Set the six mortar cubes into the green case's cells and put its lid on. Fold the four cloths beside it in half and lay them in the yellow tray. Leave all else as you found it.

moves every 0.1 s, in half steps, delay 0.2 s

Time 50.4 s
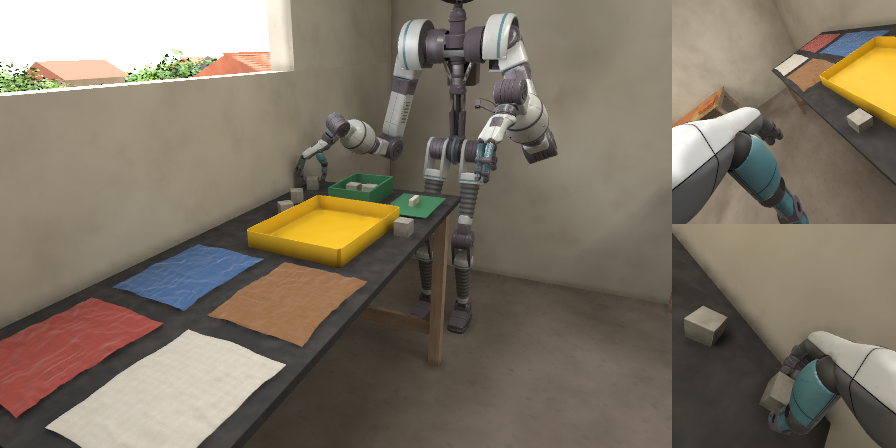C520 R469628749500600500400500507063t521516653i530599655m506600655e561613834 L612587597500600500553500585119t521513652i530370654m506370654e690589694

Rt500502500i500498500m500497500
Rt500504500i500495500m500494500
Rt500505500i500501500m500492500
Rt500504500i500501500m500501500
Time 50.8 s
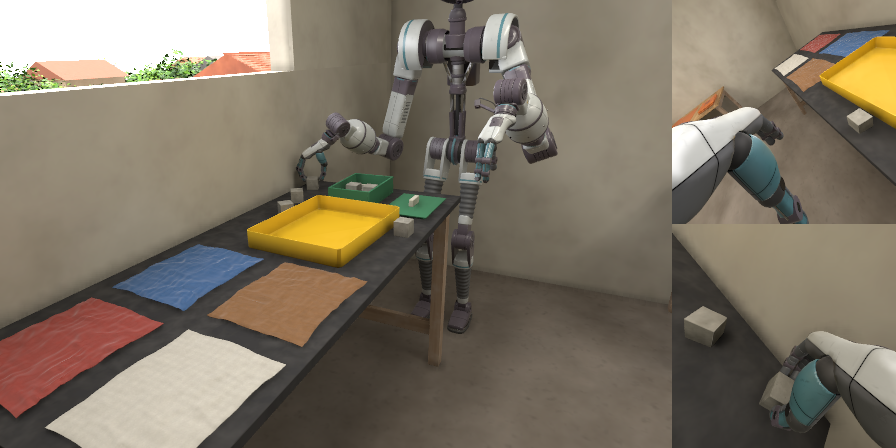C520 R469628749500600500400500507054t521522653i530596654m506596654e561613834 L612587597500600500553500585119t521513652i530370654m506370654e690589694

Rt500503500
Rt500501500i500497500m500498499
Rt500506499i500494500m500494499
Rt501510498i500491499m500493499
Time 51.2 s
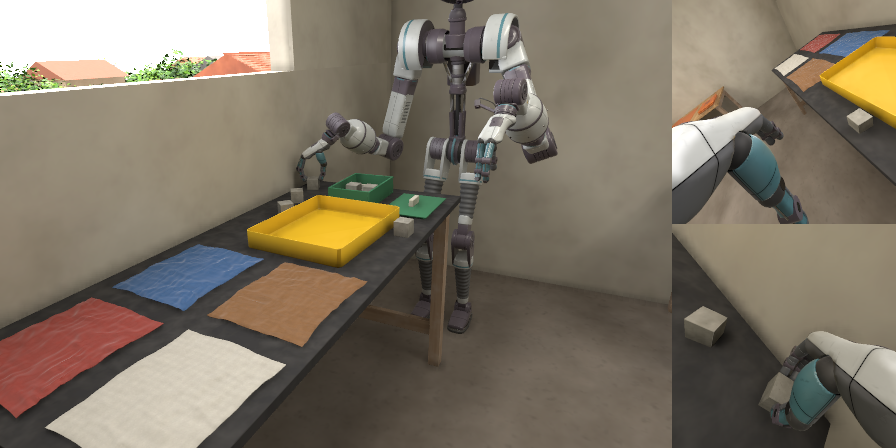C520 R469628749500600500400500507050t522525653i530596654m506595655e561613834 L612587597500600500553500585119t521513652i530370654m506370654e690589694

hold
Rt500511498i500493499m500494499
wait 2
R500484500
R500466500e486496497
